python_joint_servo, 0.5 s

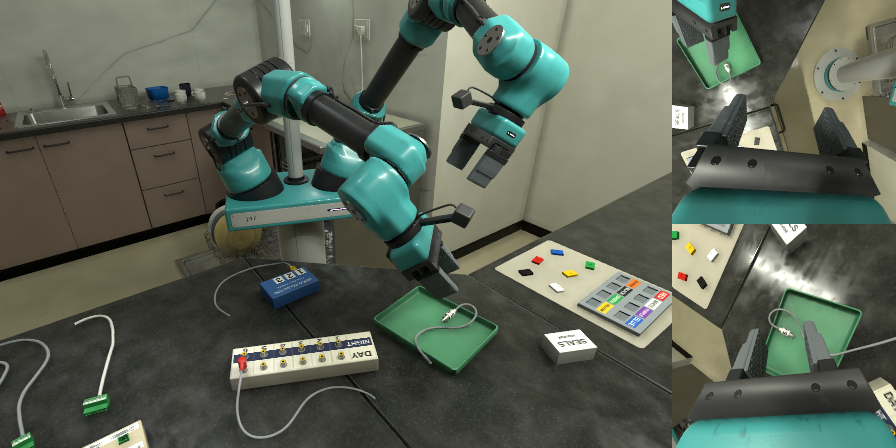R joints -26 68 49 15 45 -45, 803 174 99, 22 61 -76, 88 -47 -11, 46. L joints 0 32 78 12 72 -96, 654 272 224, -2 -52 -86, -100 4 0, 84. Camera 1305 -87 492, -87 15 -47, 18 98 -3
right.servo_j([-0.454, 1.182, 0.847, 0.258, 0.779, -0.785])
right.gripper.move(0.046)
left.servo_j([-0.001, 0.554, 1.360, 0.203, 1.256, -1.670])
left.gripper.move(0.084)

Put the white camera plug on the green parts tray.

right.servo_j([-0.445, 1.066, 0.953, 0.259, 0.795, -0.791])
